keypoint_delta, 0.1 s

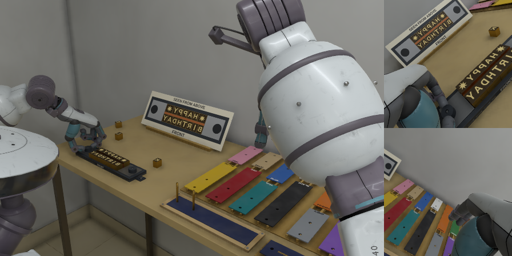R 176 275 670, 0 100 0, 64 0 77, 119, tips 21 -14 152, 30 130 154, 6 130 155. L -353 551 1133, 0 100 1, -82 1 -58, 7, tips 27 -38 133, 26 -77 134, 9 -55 79. Base. Camera 562, 0 38 92, 100 -1 0

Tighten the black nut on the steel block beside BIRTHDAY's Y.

R500500500t500500500 L501502500504500508496500494t499485493i503515493m500500500 B500500500
